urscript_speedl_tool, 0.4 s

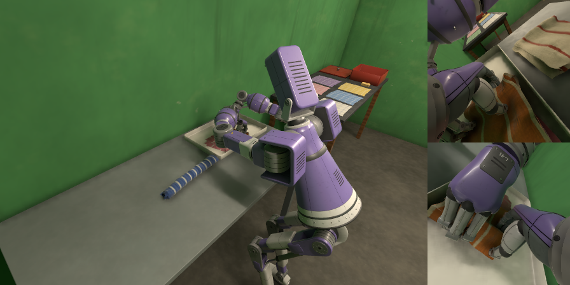R 145 841 1421, 0 100 0, -75 -1 -67, 55, tips 15 12 125, 21 82 125, 4 81 125, -13 82 122. L 208 842 1352, 0 100 0, -70 0 -72, 47, tips 15 -16 124, 21 -77 125, 4 -78 125, -12 -78 122. Base. Camera 1702, 3 56 83, 100 -5 0

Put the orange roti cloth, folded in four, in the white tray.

speedl(in_tool([-0.001, -0.011, 0.002, 0.00, 0.00, 0.00]), a=5) # right
rq_move(67) # right
set_thumb([0.001, -0.018, -0.003]) # right
set_index([0.000, 0.011, 0.000]) # right
set_middle([0.000, 0.010, 0.000]) # right
set_ring([0.000, 0.013, 0.000]) # right
speedl(in_tool([0.000, -0.014, 0.002, 0.00, 0.00, 0.00]), a=5) # left
rq_move(86) # left
set_thumb([0.001, 0.018, 0.000]) # left
set_index([0.000, -0.011, 0.000]) # left
set_middle([0.000, -0.010, 0.000]) # left
set_ring([0.000, -0.011, 0.000]) # left
set_base([0.000, 0.000, 0.000])
